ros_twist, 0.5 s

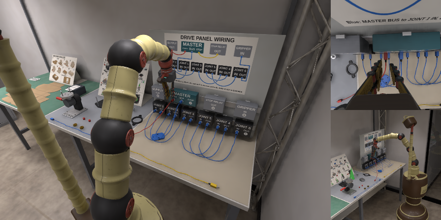R 654 304 239, 20 5 -98, 25 -97 0, 24. Base. Camera -60 -323 736, 62 58 -54, 67 -74 -3

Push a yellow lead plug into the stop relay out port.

twist: {linear: {x: -0.099, y: -0.063, z: 0.100}, angular: {x: 0.00, y: 0.01, z: -0.12}}
gripper: {position: 0.024}
cmd_vel: {linear: {x: 0.000, y: 0.000}, angular: {z: 0.000}}
